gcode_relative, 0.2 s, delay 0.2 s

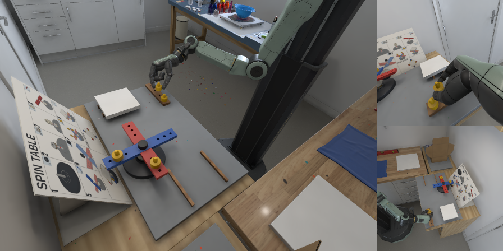R 542 -285 93, 52 57 -64, 74 -67 0, 13, tips 19 33 148, 20 78 150, 8 52 81, -13 49 72. Base. Camera 933 363 606, -49 -50 -71, -79 61 11

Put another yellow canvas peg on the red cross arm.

G91 G1 X26.1 Y23.2 Z25.3 A0.1 B0.1 C-1.4 S0.0
M100 (middle) 0.0 0.1 -1.2
M100 (ring) 0.0 0.1 -1.0
